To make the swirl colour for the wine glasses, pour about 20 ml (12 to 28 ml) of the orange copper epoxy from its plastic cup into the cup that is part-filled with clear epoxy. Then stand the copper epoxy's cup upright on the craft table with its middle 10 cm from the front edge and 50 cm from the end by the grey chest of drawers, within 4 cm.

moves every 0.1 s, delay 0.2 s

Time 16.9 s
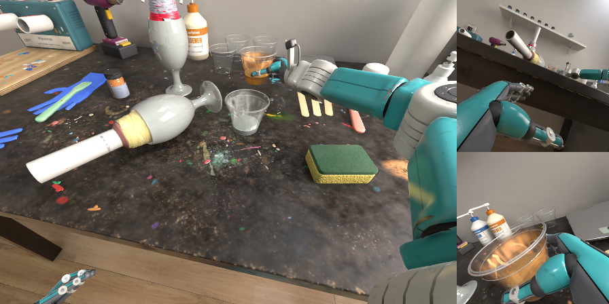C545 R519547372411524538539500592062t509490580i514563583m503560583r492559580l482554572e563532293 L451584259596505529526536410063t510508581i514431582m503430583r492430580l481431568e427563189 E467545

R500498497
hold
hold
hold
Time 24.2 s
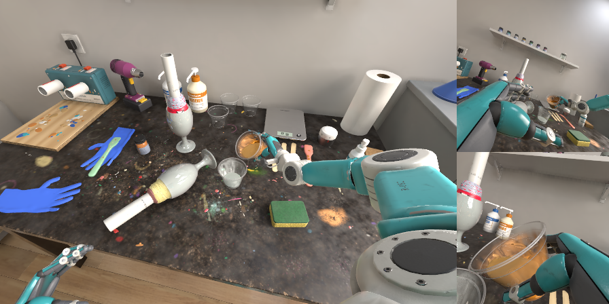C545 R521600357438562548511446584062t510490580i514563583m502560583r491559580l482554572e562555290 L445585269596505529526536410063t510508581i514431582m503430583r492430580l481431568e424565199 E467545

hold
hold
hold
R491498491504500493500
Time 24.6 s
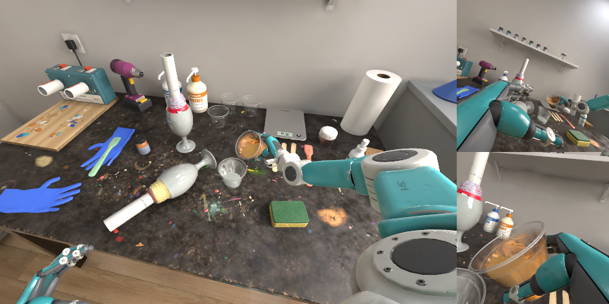C545 R521600357438562548511446584062t510490580i514563583m502560583r491559580l482554572e562555290 L445585269596505529526536410063t510508581i514431582m503430583r492430580l481431568e424565199 E467545

R484496484508500486500
R486494486508500483500
R492492493508500483500
R496491497507500485500
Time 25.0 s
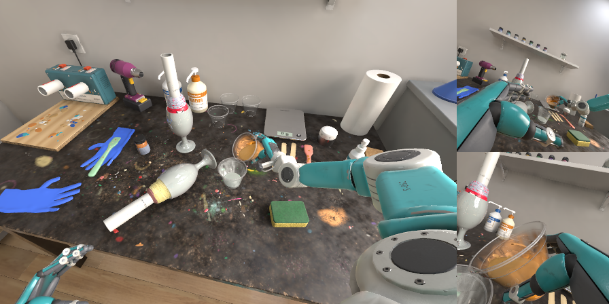C545 R518599354444565551505441581062t510490580i514563583m502560583r491559580l482554572e562554290 L445585269596505529526536410063t510508581i514431582m503430583r492430580l481431568e424565199 E467545

R497492497506500487500
R497494497505500490500
R498495498504500493500
R499496498503500495500
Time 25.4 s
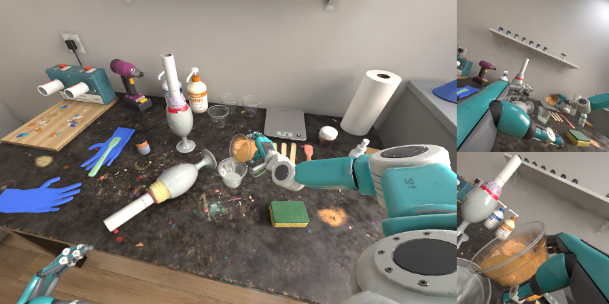C545 R516596352459570558491434574062t510490580i514563583m502560583r491559580l482554572e563553290 L445585269596505529526536410063t510508581i514431582m503430583r492430580l481431568e424565199 E467545

R499497498502500496500
hold
hold
hold
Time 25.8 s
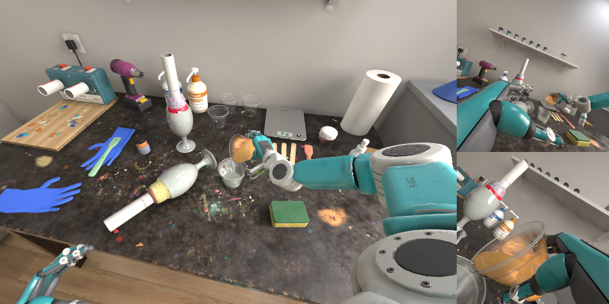C545 R515595352466571561486431571062t510490580i514563583m502560583r491559580l482554572e563552291 L445585269596505529526536410063t510508581i514431582m503430583r492430580l481431568e424565199 E467545

hold
hold
hold
hold
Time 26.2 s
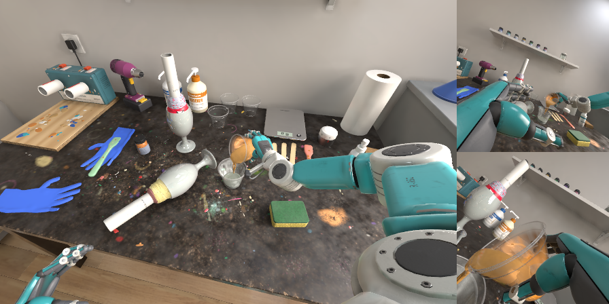C545 R515595352466571561485431571062t510490580i514563583m502560583r491559580l482554572e563552291 L445585269596505529526536410063t510508581i514431582m503430583r492430580l481431568e424565199 E467545

hold
hold
hold
hold
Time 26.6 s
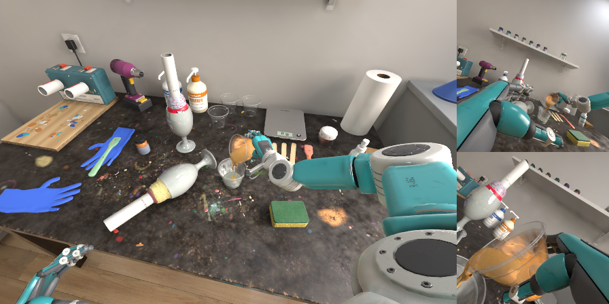C545 R515595352466571561485431571062t510490580i514563583m502560583r491559580l482554572e563552291 L445585269596505529526536410063t510508581i514431582m503430583r492430580l481431568e424565199 E467545

hold
hold
hold
hold
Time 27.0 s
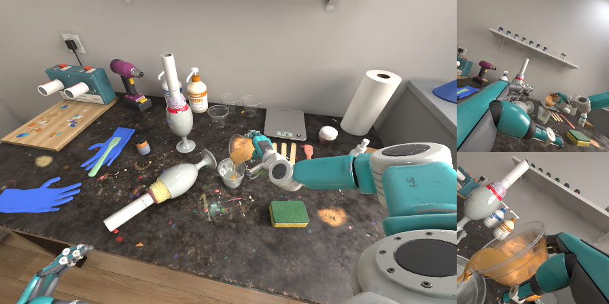C545 R515595352466571561485431571062t510490580i514563583m502560583r491559580l482554572e563552291 L445585269596505529526536410063t510508581i514431582m503430583r492430580l481431568e424565199 E467545

hold
hold
hold
hold
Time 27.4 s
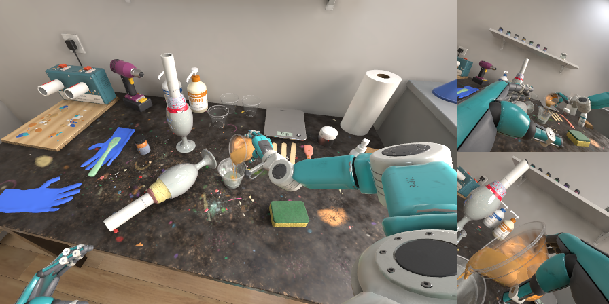C545 R515595352466571561485431571062t510490580i514563583m502560583r491559580l482554572e563552291 L445585269596505529526536410063t510508581i514431582m503430583r492430580l481431568e424565199 E467545

hold
hold
hold
hold
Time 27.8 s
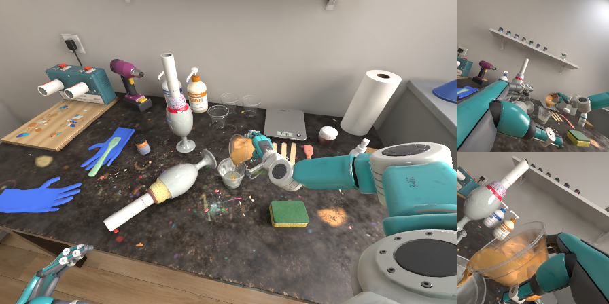C545 R515595352466571561485431571062t510490580i514563583m502560583r491559580l482554572e563552291 L445585269596505529526536410063t510508581i514431582m503430583r492430580l481431568e424565199 E467545

hold
hold
hold
hold
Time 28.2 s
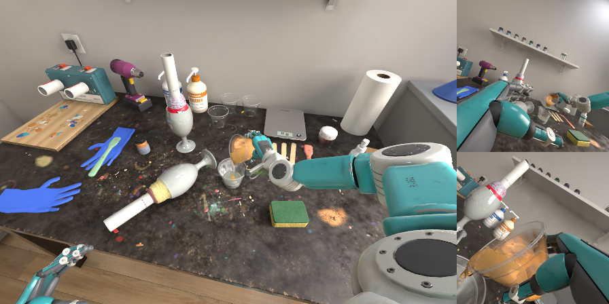C545 R515595352466571561485431571062t510490580i514563583m502560583r491559580l482554572e563552291 L445585269596505529526536410063t510508581i514431582m503430583r492430580l481431568e424565199 E467545

hold
R503501500498500505500
R506503502495500511500
R508505502493500514500
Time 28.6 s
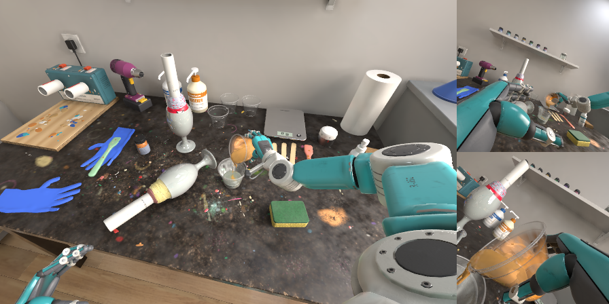C545 R515595352465571561486432571062t510490580i514563583m502560583r491559580l482554572e563552290 L445585269596505529526536410063t510508581i514431582m503430583r492430580l481431568e424565199 E467545

R507506502493500514500
R506505502494500512500
R505503501495500510500
R503502500497500507500
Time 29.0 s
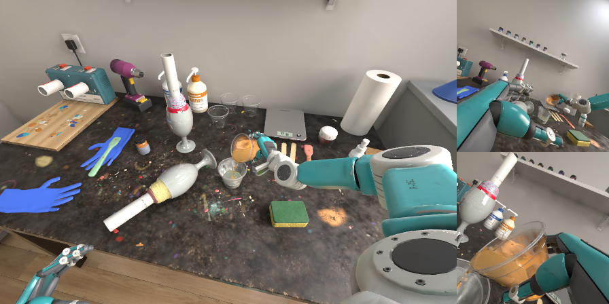C545 R517597353453569555497436577062t510490580i514563583m502560583r491559580l482554572e563553290 L445585269596505529526536410063t510508581i514431582m503430583r492430580l481431568e424565199 E467545

R502501499498500505500
R501501499498500504500
R501500499498500503500
R501500499499500503500
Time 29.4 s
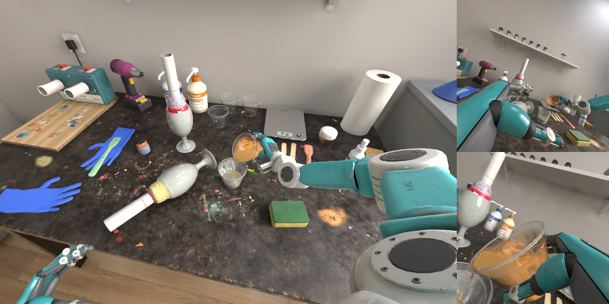C545 R518599353445566551504441580062t510490580i514563583m502560583r491559580l482554572e563554290 L445585269596505529526536410063t510508581i514431582m503430583r492430580l481431568e424565199 E467545

R502500500499500503500
R502501500498500504500
R502501500498500505500
R502501500497500506500
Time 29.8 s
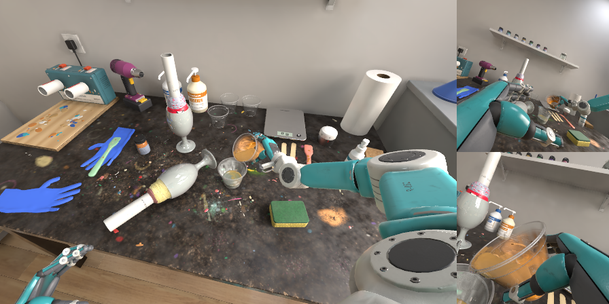C545 R519599354442565550507443582062t510490580i514563583m502560583r491559580l482554572e563555290 L445585269596505529526536410063t510508581i514431582m503430583r492430580l481431568e424565199 E467545

R503502500496500509500
R504503500494500512500
R505503501493500514500
R505503501492500516500
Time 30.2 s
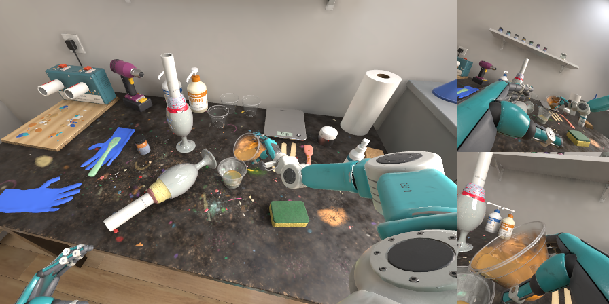C545 R520600354436561547512448584062t510490580i514563583m502560583r491559580l482554572e562555290 L445585269596505529526536410063t510508581i514431582m503430583r492430580l481431568e424565199 E467545

R505502501492501517500
R504501500492501517500
R503500500492500517500
R502498498492500517500
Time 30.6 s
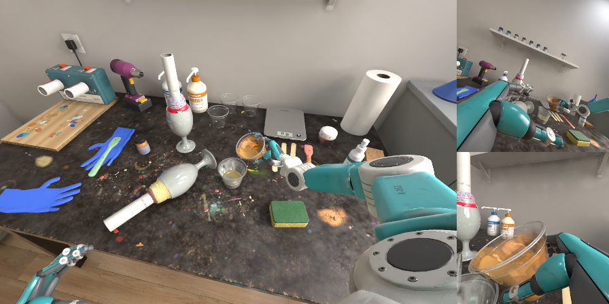C545 R521602355424550541523461589062t510490580i514563583m502560583r491559580l482554572e561557290 L445585269596505529526536410063t510508581i514431582m503430583r492430580l481431568e424565199 E467545

R501498494492501517500
R498499479493505516500e509496496
R495499464494509514500
R494500452496512510500
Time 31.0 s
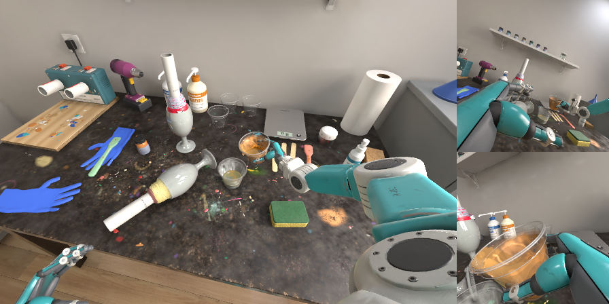C545 R522601354414535536531479593062t510490580i514563583m502560583r491559580l482554572e560558289 L445585269596505529526536410063t510508581i514431582m503430583r492430580l481431568e424565199 E467545

R492500446498513506500
R491501444499514504500
R491502444499514503500
R490504444499513502500
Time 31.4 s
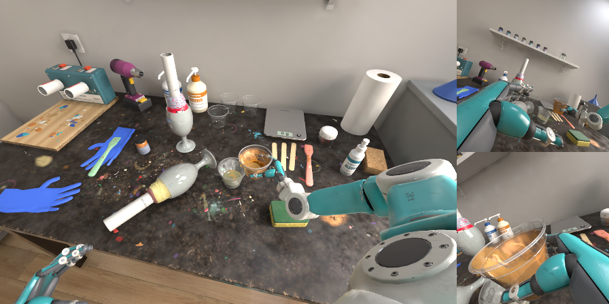C545 R520601337416524548547490588062t510490580i514563583m502560583r491559580l482554572e567556285 L445585269596505529525536410063t510508581i514431582m503430583r492430580l481431568e424565199 E467545

R489506446500513502500
R488511449500512502500
R487516454500509502500
R488523467500505501500
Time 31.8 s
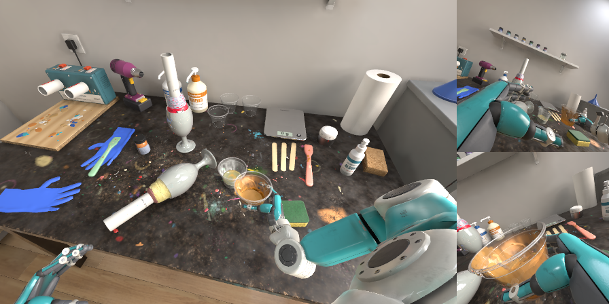C545 R516603314426522564564493576062t510490580i514563583m502560583r491559580l482554572e566563280 L445585269596505529526536410063t510508581i514431582m503430583r492430580l481431568e424565199 E467545

R490529480e478523487
R493529490500501500500
R496525495
R499519498
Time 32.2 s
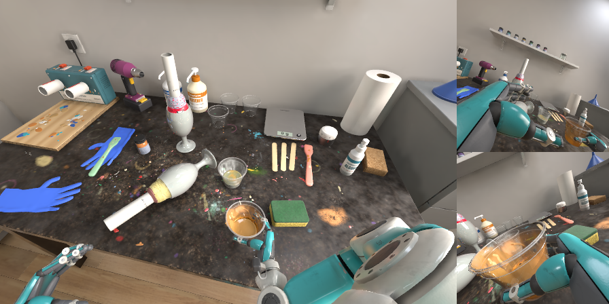C545 R511612300432521570571494570062t510490580i514563583m502560583r491559580l482554572e559576273 L445585269596505529526536410063t510508581i514431582m503430583r492430580l481431568e424565200 E467545

R500513499
R500507499
hold
hold
